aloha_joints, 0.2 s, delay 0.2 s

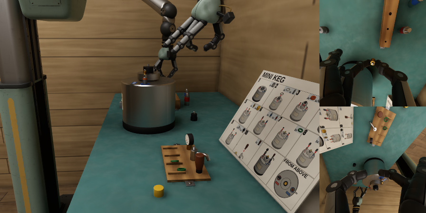R joints 112 51 -120 93 -71 30 -71, 526 -288 342, -13 28 -95, -91 -41 1, 23, tips 0 -21 129, 23 102 129, 0 19 131, -23 103 129. L joints 93 44 -120 104 -63 -4 -31, 484 252 179, -1 0 -100, 100 0 -1, 6, tips 0 13 145, 23 -78 145, 0 -11 146, -23 -77 145. Torso joints 828. Base. Camera 355 -1030 388, 7 96 -28, 100 -7 0
[1.626, 0.763, -2.088, 1.817, -1.100, -0.067, -0.544, 0.05, 0.000, 0.013, 0.145, 0.023, -0.078, 0.145, 0.000, -0.011, 0.146, -0.023, -0.077, 0.145, 1.951, 0.891, -2.088, 1.631, -1.242, 0.524, -1.248, 0.18, 0.000, -0.021, 0.129, 0.023, 0.102, 0.129, 0.000, 0.019, 0.131, -0.023, 0.103, 0.129, 0.828, 0.000, 0.000, 0.000]

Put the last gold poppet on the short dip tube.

[1.711, 0.682, -1.992, 2.018, -1.236, -0.009, -0.262, 0.00, 0.000, 0.004, 0.140, 0.023, -0.078, 0.145, 0.000, 0.005, 0.139, -0.023, -0.077, 0.145, 1.950, 0.891, -2.088, 1.632, -1.241, 0.523, -1.247, 0.18, 0.000, -0.021, 0.129, 0.023, 0.103, 0.130, 0.000, 0.020, 0.131, -0.023, 0.102, 0.130, 0.827, 0.000, 0.000, 0.000]
